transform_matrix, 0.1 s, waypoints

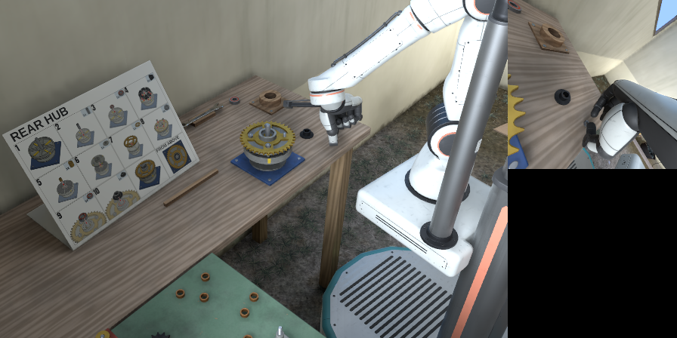R 369 73 18, -11 -14 -98, 59 -81 5, 4, tips 25 48 154, 26 85 157, 9 62 105, -14 57 94, -30 56 84. Base. Camera -481 1053 957, 61 -47 -64, -62 -78 -1
matrix: 0.803 0.585 -0.114 0.369 0.569 -0.810 -0.143 0.073 -0.176 0.050 -0.983 0.018; gripper: 0.004; thumb: 0.025 0.048 0.154; index: 0.026 0.085 0.157; middle: 0.009 0.062 0.105; ring: -0.014 0.057 0.094; little: -0.030 0.056 0.084
base: 0.000 0.000 0.000

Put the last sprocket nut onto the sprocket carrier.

matrix: 0.803 0.586 -0.112 0.372 0.571 -0.809 -0.141 0.076 -0.173 0.049 -0.984 0.005; thumb: 0.025 0.049 0.154; index: 0.026 0.086 0.157; ring: -0.014 0.057 0.092
base: 0.000 0.000 0.001
